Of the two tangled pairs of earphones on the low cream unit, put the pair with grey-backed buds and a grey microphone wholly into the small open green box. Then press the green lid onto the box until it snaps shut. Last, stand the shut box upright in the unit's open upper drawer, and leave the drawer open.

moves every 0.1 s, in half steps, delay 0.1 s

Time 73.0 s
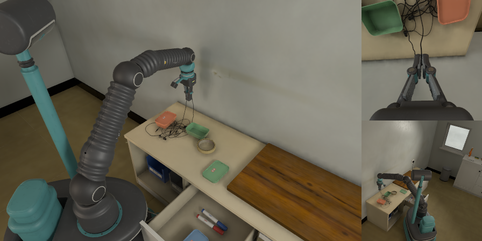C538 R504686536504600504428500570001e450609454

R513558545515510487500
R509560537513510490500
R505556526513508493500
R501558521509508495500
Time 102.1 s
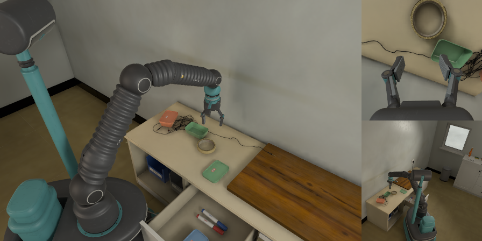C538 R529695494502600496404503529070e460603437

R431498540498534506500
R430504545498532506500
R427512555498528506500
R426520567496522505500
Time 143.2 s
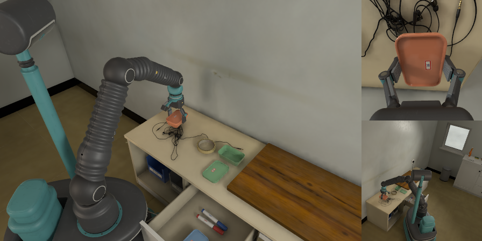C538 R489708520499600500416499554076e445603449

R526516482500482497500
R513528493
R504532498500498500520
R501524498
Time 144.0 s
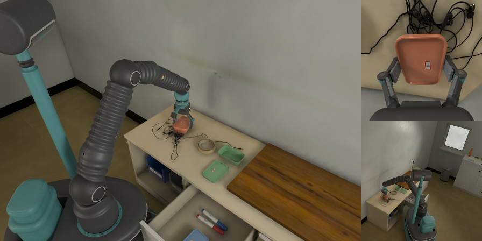C538 R495715516500600500409500542085e449605449

R500496500
R500472500
R500448497500500500489
R496436479499498502500
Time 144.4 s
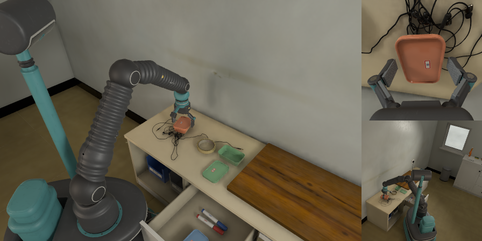C538 R495713516500600500409500542096e449604448

R489444456496494502500
R480468427493492502500
R473494406490490503500
R472506398490490503500
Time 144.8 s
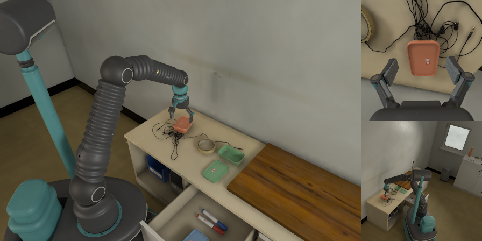C538 R493702508499600498408500539087e444597440

R474508402492490504500
R478506420492490504500
R482504441493492502500
R492502468
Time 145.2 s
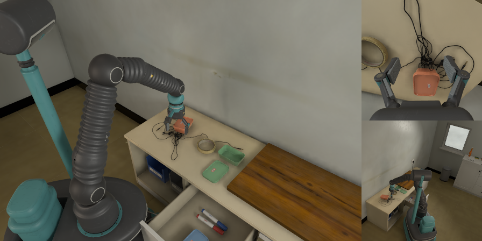C538 R488703488497600492405500532085e440591430

R499502489
hold
hold
R500504490503494500460
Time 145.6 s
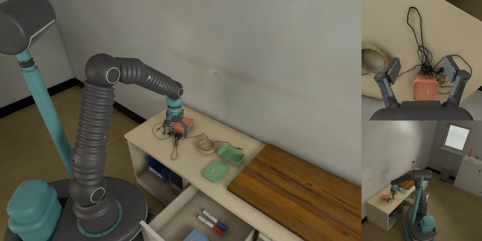C538 R486704484497600491405500530085e439590428

R501510476507488498460
R504514462511482499460
R503520457512476497500
R502526458510474497460
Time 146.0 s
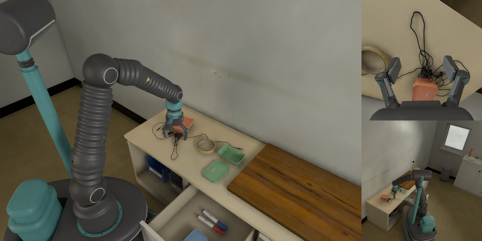C538 R487706480499600495403500522079e438589424

R500532467507476498460
R500534480503484500471
R500534490500490500500
R498534496
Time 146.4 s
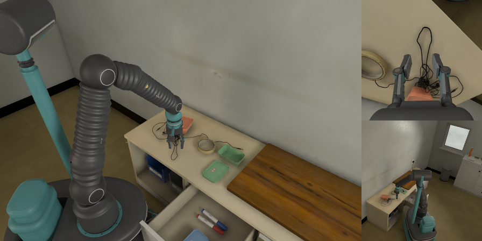C538 R487712473500600500400500506037e438588422

R498530499
R500520500
hold
hold
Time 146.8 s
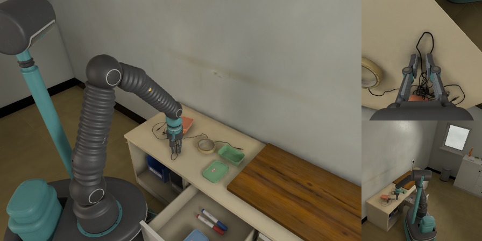C538 R487718472500600500400500504016e441590424

R500500500500500500484
hold
hold
hold
hold
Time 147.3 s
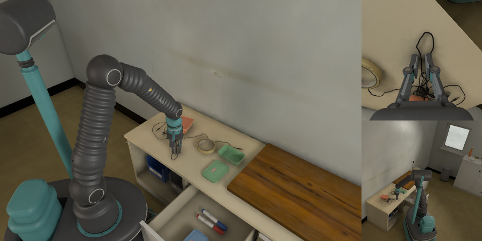C538 R487718472500600500400500504008e441590425

hold
hold
hold
R497492500500510500500
R493486502500520500500
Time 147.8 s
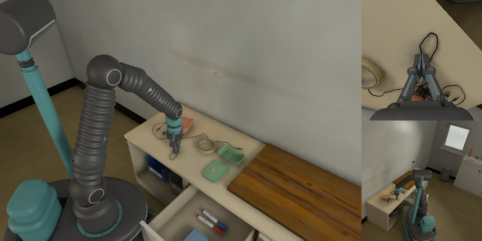C538 R487718472500600500400500504001e441590425

R489480504500530500500
R486478505500536500500
R486476505500538500500
R486476505500536500500
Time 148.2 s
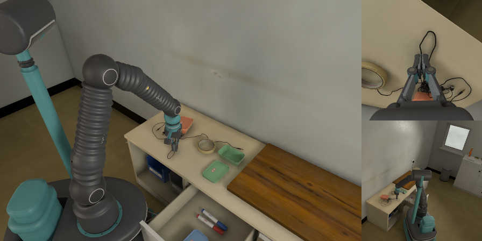C538 R485714473500600500403500524001e438588423

R489480504502530501500
R492486504502522501500
R496492502500512500500
hold
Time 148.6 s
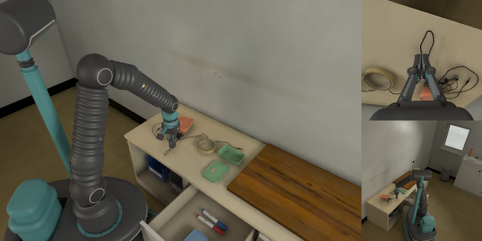C538 R483710474500600500411500545001e435587421

hold
hold
R514522508
R520534513
R492488494
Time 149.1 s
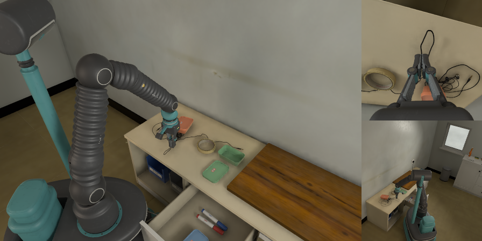C538 R483711475500600500411500546001e436588422

R461434472
R475456483
R503506502
R489484491
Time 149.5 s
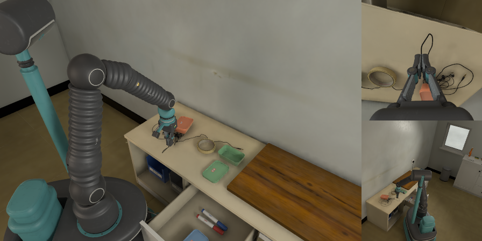C538 R480706472501600501411500546000e431585417

R461434472
R475456483
R503506502
R489484491
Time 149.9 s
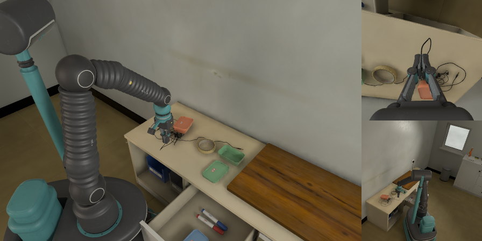C538 R476699470501600501411500546000e426583411

R462434474
R476458482
R504508501
R489484491
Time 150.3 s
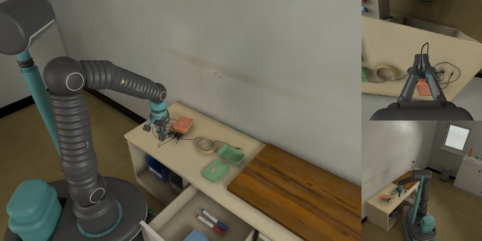C538 R473693467501600501411500546000e421582405

R461430472
R462434474
hold
R498500499
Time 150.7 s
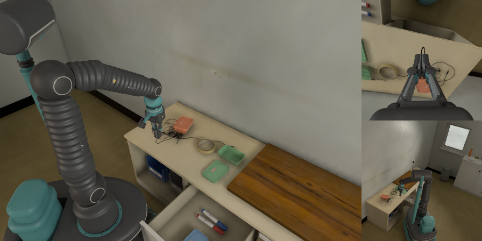C538 R468685464501600501411500546000e414581398

hold
hold
hold
hold
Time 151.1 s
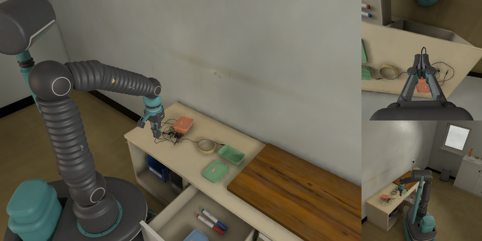C538 R468685464500600500411500546000e414581397

R487490485
R476482472
R483488467500494500500
R503506470500486500500
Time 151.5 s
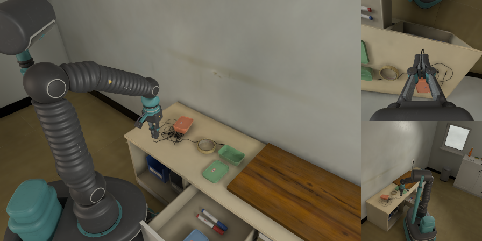C538 R465683461500600500411500546000e411581394

R526528469500474500500
R543544470500466500500
R553552470499464502500
R555552471500464500500
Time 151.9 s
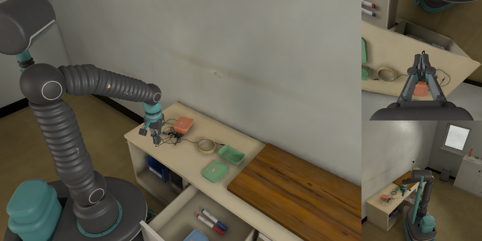C538 R470688454500600501405500531000e412581394

R549552475498466499500
R544552479500470497500
R542552482500478497500
R539554485498488499500
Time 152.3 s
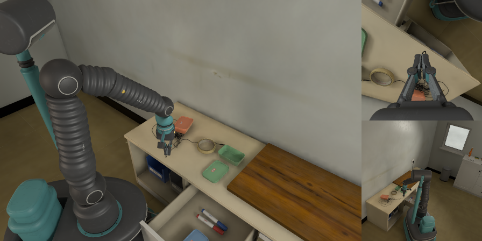C538 R480699449500600500400500507000e421581401

R537556488500492500500
R534558488500492500500
R530552490501492498500
R526544492500494497539
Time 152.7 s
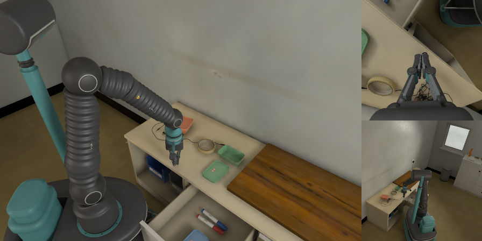C538 R488711446499600500400499499001e432584408

R516526495
hold
R500498500500500500500
hold
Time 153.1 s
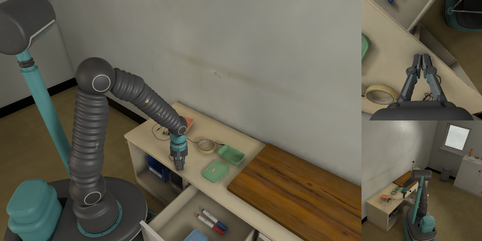C538 R492717445500600500400500496008e439586411

hold
hold
hold
R499496502
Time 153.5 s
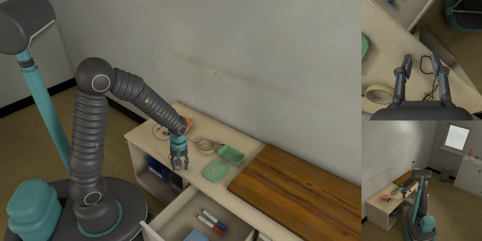C538 R492717445500600500400500496040e438586411

R499476504
R500454513500502500540
R493452532497510500540
R487464553496520502540
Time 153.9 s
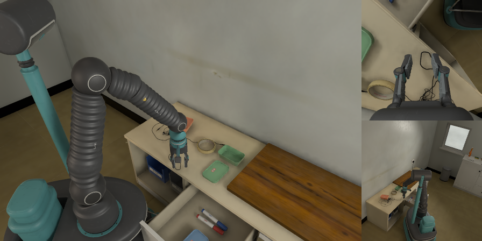C538 R492712446500600500400500496040e435585409

R483480568494528501540
R481490574493532502537
R479496577493534502500
R480498575496534502500
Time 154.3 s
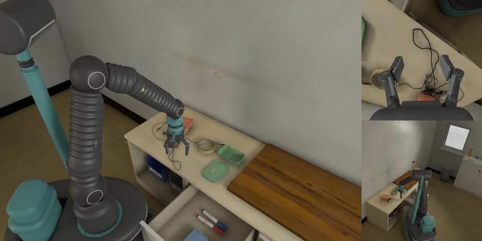C538 R488707459499600496401500515080e434585414

R480498573496534502500
R482498569495532504500
R485498556496526502500
R488498541497518500500
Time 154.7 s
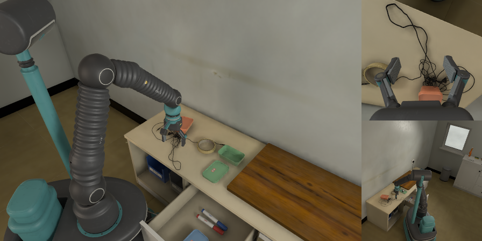C538 R484706475496600492408500538085e437588423

R494498521500510500500
hold
R500500500
hold
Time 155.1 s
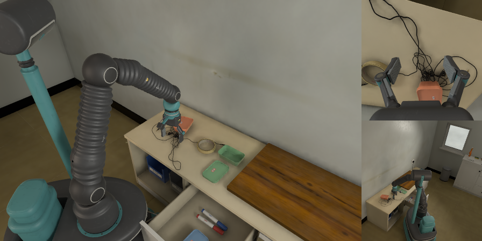C538 R483706480495599491411500546085e437589426

R500500497500500500460
R495504481504502498460
R491508463509506495460
R486518449513508493500
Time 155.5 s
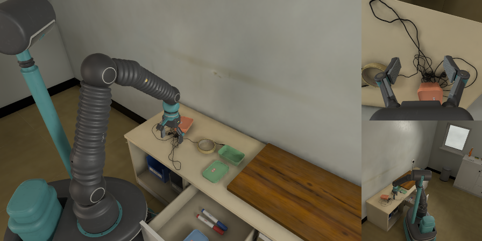C538 R482707478496600493412500548085e437589425

R486526449512506494500
R490534464508504496460
R493536482501502498460
R496536495498500499478
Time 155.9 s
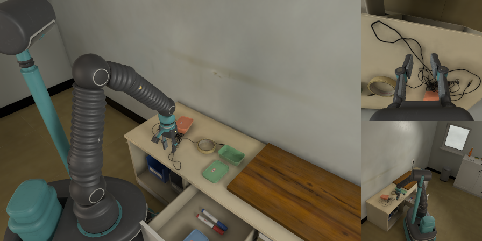C538 R479713469500600501414500551028e434586418

R500532500
R500520500
hold
hold
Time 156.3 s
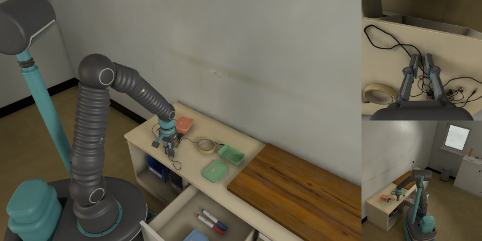C538 R479718469500600500414500551014e436588422

R500500500500500500486
hold
hold
hold
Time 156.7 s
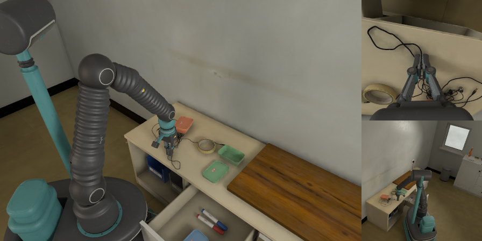C538 R479718469500600500414500551000e436588422

hold
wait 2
R495478494
R488456486
R487446485
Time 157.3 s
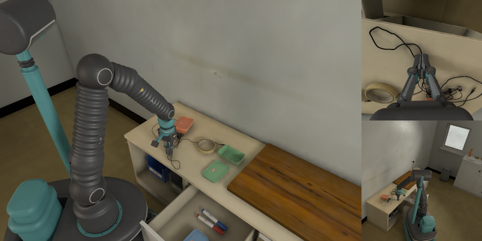C538 R478715468500600500414500551000e435587421

R488456486
R492474491
R498490496
hold
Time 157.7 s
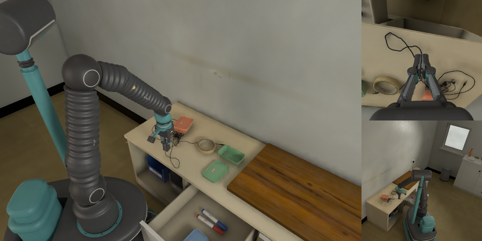C538 R476708466500600500414500551000e429584413

R500500500
hold
R500502500
R505520506
R510538510
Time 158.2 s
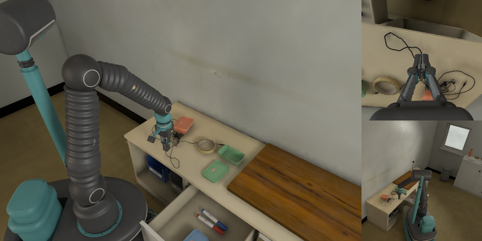C538 R476708466500600500414500551000e429584413

R498486496
R478408476
hold
R497494498
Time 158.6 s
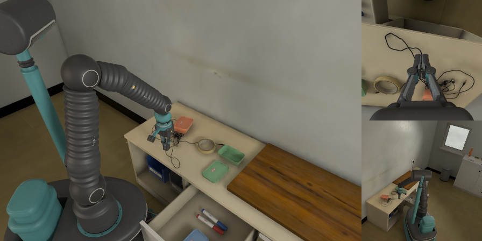C538 R475703465500600500414500551000e426583410

R495482494
R478410473
R481420478
R498494499
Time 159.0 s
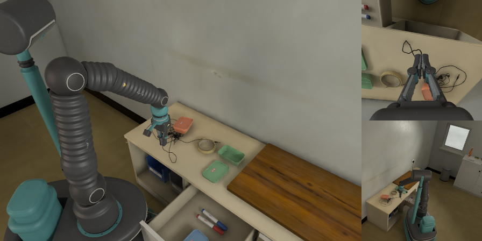C538 R473693462500600500414500551000e419581402

R495480496
R478408476
R481420478
R498496496
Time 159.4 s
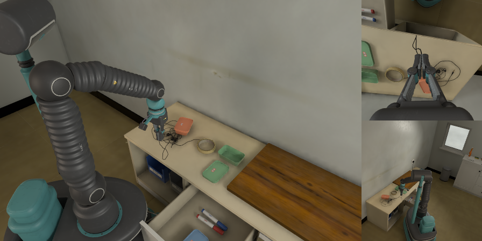C538 R470682459501600500414500551000e412581395

R495482494
R477408475
R475400473
R490456487
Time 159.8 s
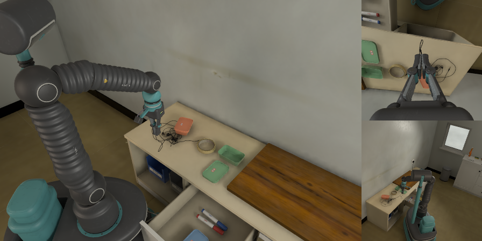C538 R468672456500600500414500551000e407581389

R498494499
R500500500
hold
hold
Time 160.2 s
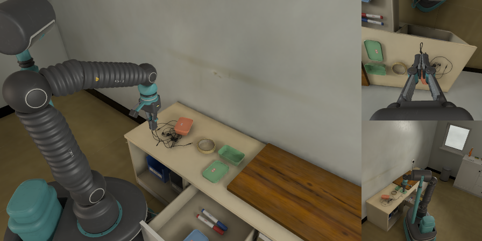C538 R466666455500600500414500551000e404581386

hold
hold
R501502498500498500500
R514514488500492500500
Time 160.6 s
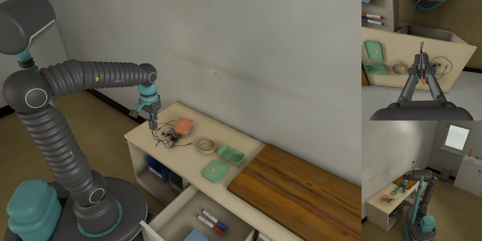C538 R466666455500600500414500551000e404581386

R530530478500482500500
R542544469500474500500
R549552462500468500500
R554556459500464500500
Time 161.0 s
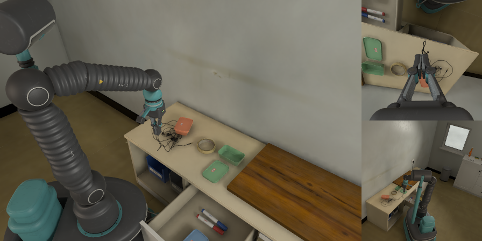C538 R472672451500600500409500541000e406581388

R554556459500464500500
R555556461501464498500
R554558463500466497500
R552558469498468499500
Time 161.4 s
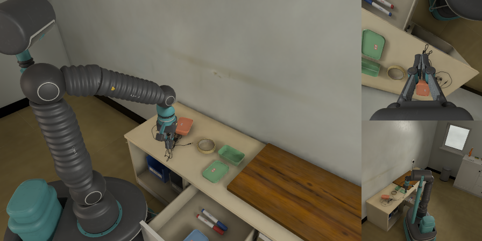C538 R483684442499600501401499516000e412581395

R549556475498470499500
R547556481500472497500
R545556484500474497500
R545558487500474500500
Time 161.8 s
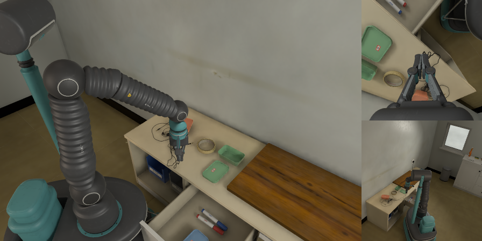C538 R494696436500600500400500494000e424582400

R545558487500474500500
R545558487500474497500
R544556486500474497500
R539550489500478500500
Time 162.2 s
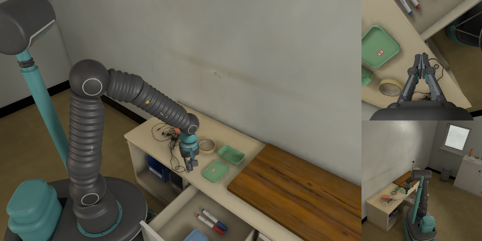C538 R503708434500600500403500475000e438585405

R532540492500482500540
R518522496
R505508496500496497500
hold
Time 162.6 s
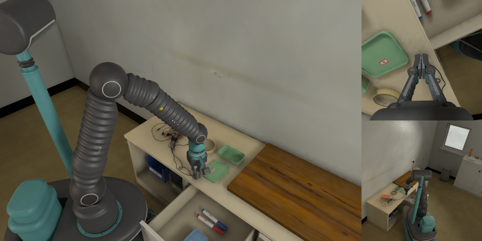C538 R510717432499600500407499462000e448588408

hold
hold
hold
hold
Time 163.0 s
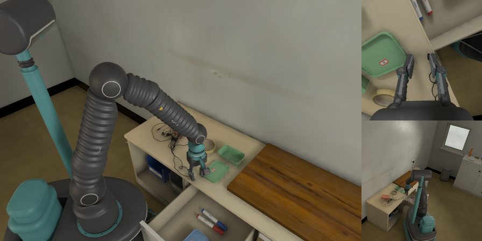C538 R510717432500600500408500462040e448588408

R502496501
R499476504
R495454509500502500540
R485448526499510502540
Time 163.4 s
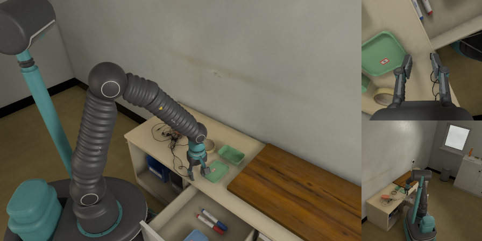C538 R510715432500600500408500462040e447588408

R474458543497520500540
R465476556497528500540
R457492563497532500540
R454500566494534501528
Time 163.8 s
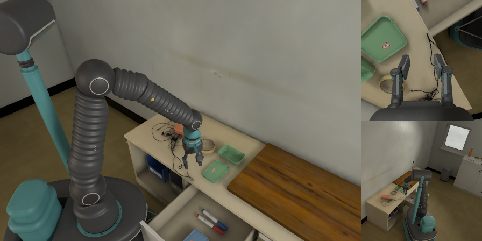C538 R505706440500600498403500474057e439585408

R454500566494536501500
R454500566496536502500
R454500566497536500500
R454500566497536500500
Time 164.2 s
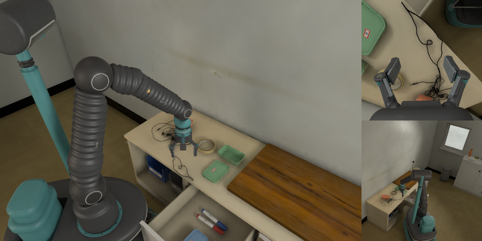C538 R495706454499600494400499499085e437586413

R454500566497534500500
R457500566496534502500
R458500561496532502500
R467500550497526500500
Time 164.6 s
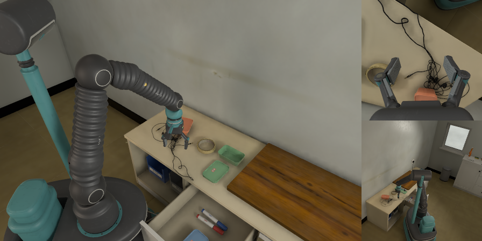C538 R486706468498600491403500524085e436587419

R476498535500518500500
R488500519500510500500
R496500505
hold
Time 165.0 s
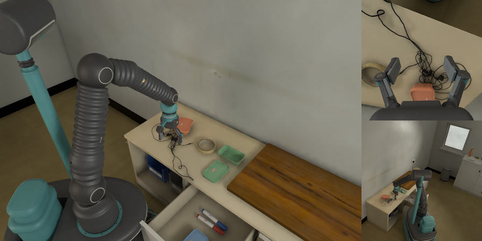C538 R480706476497599490408501538085e435588423

R501500498502500501500
R500500500
hold
R500500497500500500460
